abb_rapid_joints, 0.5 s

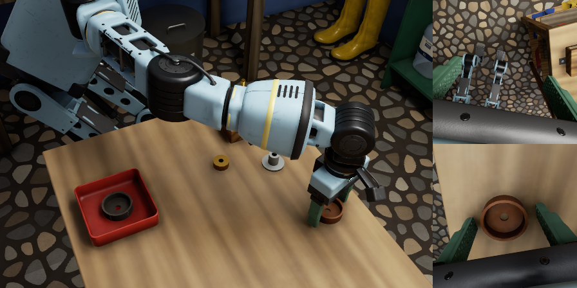R joints -52 124 79 47 -84 88 -145, 585 -591 15, -1 -1 -100, -70 -71 1, 80. L joints 154 -1 -84 76 -60 102 -98, 425 -76 263, 0 0 -100, 0 -100 0, 110. Torso joints 323. Camera 379 -1176 782, -2 70 -72, 100 4 2
T_ROB_R: MoveAbsJ [-51.5,124.3,79.0,46.8,-83.9,88.3,-144.6], vmax, fine, tool0;
T_ROB_R: g_MoveTo 79.8;
T_ROB_L: MoveAbsJ [154.0,-1.2,-83.5,76.0,-60.2,102.0,-97.7], vmax, fine, tool0;
T_ROB_L: g_MoveTo 110.0;
Set_torso [323.4];

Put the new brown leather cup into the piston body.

T_ROB_R: MoveAbsJ [-51.5,124.3,79.0,46.9,-84.0,88.3,-144.6], vmax, fine, tool0;
T_ROB_R: g_MoveTo 46.3;
